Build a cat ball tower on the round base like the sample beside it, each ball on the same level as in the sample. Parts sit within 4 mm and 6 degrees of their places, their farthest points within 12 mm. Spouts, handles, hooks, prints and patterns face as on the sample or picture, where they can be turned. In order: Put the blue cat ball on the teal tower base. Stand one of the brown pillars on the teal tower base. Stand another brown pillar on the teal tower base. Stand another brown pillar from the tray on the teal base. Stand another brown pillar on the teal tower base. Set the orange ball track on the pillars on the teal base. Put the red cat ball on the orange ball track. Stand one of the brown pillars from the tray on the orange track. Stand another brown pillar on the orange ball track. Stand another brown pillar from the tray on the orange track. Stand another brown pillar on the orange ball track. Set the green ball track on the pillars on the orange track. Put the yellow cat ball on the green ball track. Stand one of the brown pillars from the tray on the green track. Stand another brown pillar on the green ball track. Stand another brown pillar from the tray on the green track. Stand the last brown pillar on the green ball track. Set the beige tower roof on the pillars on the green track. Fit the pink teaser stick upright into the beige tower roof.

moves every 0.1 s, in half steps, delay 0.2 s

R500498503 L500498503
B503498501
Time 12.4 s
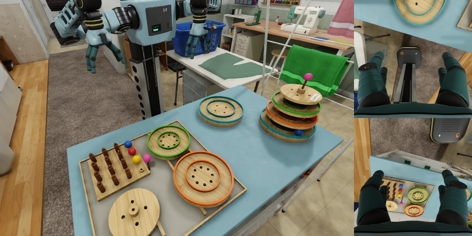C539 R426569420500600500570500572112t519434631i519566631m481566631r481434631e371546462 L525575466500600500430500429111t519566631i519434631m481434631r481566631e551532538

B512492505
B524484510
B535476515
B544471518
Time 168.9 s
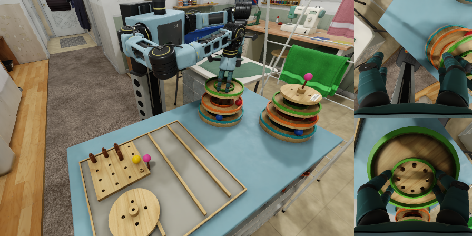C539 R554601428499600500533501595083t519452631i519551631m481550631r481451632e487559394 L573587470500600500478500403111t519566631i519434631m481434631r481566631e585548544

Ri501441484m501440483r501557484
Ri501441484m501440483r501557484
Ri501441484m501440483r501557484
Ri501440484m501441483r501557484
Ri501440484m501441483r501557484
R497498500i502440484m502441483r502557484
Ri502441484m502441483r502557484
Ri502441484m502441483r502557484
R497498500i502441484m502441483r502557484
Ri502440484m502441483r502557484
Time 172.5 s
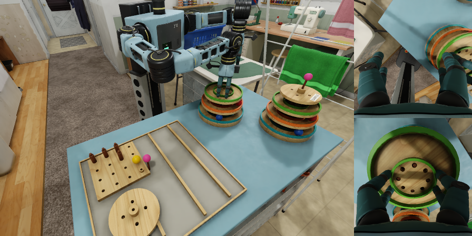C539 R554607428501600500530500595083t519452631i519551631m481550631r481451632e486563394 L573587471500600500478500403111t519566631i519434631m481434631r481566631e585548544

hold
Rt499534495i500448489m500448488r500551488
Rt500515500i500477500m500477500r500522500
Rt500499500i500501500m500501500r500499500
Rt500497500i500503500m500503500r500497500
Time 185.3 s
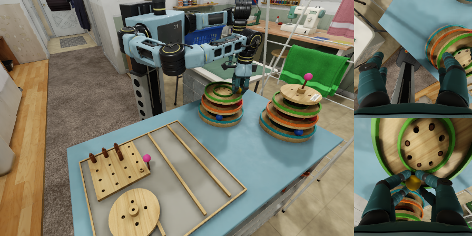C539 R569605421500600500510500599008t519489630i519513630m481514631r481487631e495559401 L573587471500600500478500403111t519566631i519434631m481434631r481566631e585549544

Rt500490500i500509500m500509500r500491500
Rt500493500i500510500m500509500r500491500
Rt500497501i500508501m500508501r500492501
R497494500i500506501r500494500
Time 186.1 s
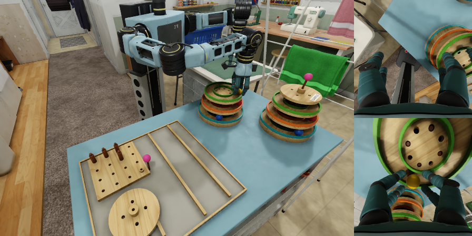C539 R568603421500600500510500599031t519478631i519526631m481526631r481474631e495559401 L573587470500600500478500403111t519566631i519434631m481434631r481566631e585549544

R420452455496518496500m500495500e432486444
R395468440496524496500e404492429
R377486430493530496500e387508429
R368500427493534496500e375508434
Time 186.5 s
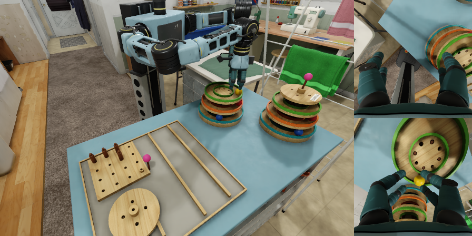C539 R561594416502600498516502599028t519479631i519522631m481523631r481478631e490555396 L573587471500600500478500403111t519566631i519434631m481434631r481566631e585548544

R365508427492536494500
R365514430492538494500
R365518430492540494500
R365520430492542494500
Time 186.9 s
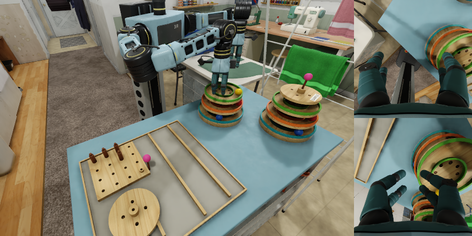C539 R540594404505600493534505594027t519479631i519522631m481521631r481478631e470556385 L573587470500600500478500403111t519566631i519434631m481434631r481566631e585549544

R364520431492542494500
R364520431492544494500
R362520433490544496500
R362520433489546494500
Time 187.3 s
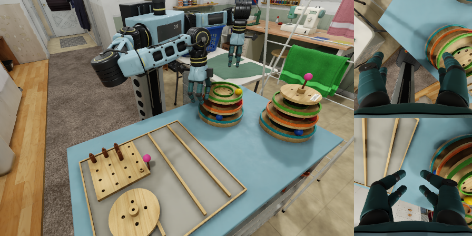C539 R519597392508599487555507583027t519479631i519522631m481521631r481478631e445558381 L572587470500600500478500403111t519566631i519434631m481434631r481566631e585549544

R361520434489546494500
R362518436490546493500
R362518436490546493500
R362518438490544493500
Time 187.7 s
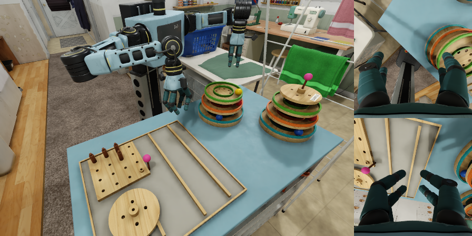C539 R497600381508598479575508566027t519479631i519522631m481521631r481478631e420556386 L572587470500600500478500403111t519566631i519434631m481434631r481566631e585549544

R364518440490544493500
R362518441489544494500e406468599
R362518441489544494500e422472598
R361518443489542494500e436478595
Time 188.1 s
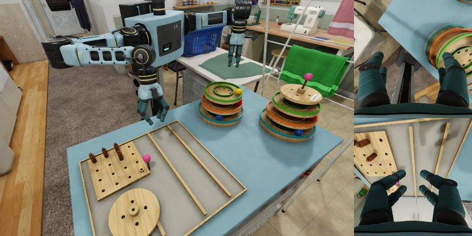C539 R474604370506596473589507545027t519479631i519522631m481521631r481478631e398550400 L572587470500600500478500403111t519566631i519434631m481434631r481566631e585549544

R362518444490540493500e445484592
R361520445490540493500
R362522447490538493500
R365526447492536494500
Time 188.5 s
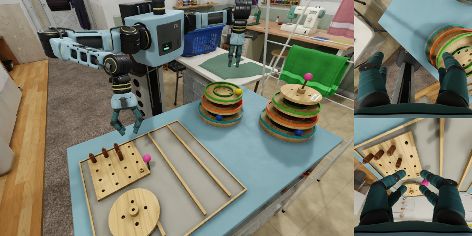C539 R452607360503594466597505523027t519479631i519522631m481521631r481478631e386546416 L572587470500600500478500403111t519566631i519434631m481434631r481566631e585548544

R374530450492534494500
R385534456493530496500e490504532
R400538463493524498500
R420542472496518499500
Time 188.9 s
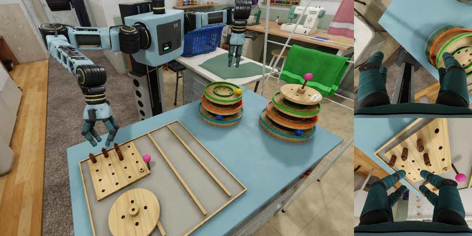C539 R430611350500592462600501502027t519479631i519522631m481521631r481478631e381544427 L572587470500600500478500403111t519566631i519434631m481434631r481566631e585548544

R445546481496510499500
R468546490
R486538497
R494528500
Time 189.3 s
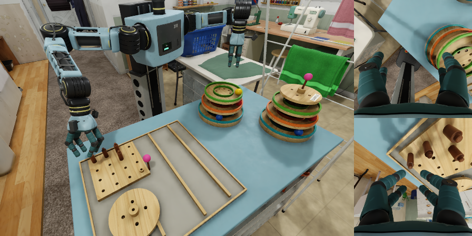C539 R418619345498592460600500493027t519479631i519522631m481521631r481478631e380545430 L572587470500600500478500403111t519566631i519434631m481434631r481566631e585548544

hold
hold
hold
hold
